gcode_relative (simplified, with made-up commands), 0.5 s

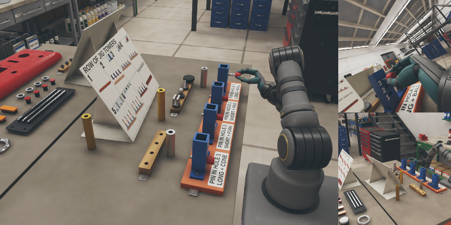R 245 -510 986, 100 0 3, -1 -94 34, 14, tips 12 26 104, 18 52 105, 3 53 105. Base. Camera 220 636 1521, 23 -81 -54, -96 -27 0

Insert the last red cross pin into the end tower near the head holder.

G91 G1 X21.4 Y0.6 Z0.2 A0.0 B0.0 C0.0 S0.5
